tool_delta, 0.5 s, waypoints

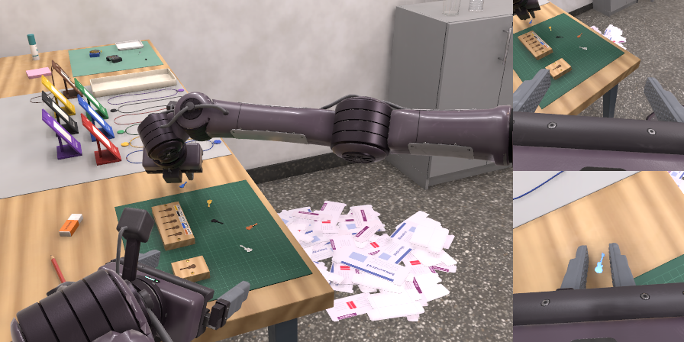R -179 545 1004, 2 74 67, 100 0 -3, 24. L -88 407 498, 33 40 86, 91 11 -40, 110. Camera 567, -2 48 88, 100 4 0

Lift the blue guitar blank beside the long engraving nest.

R494499509501500501494 L500500500
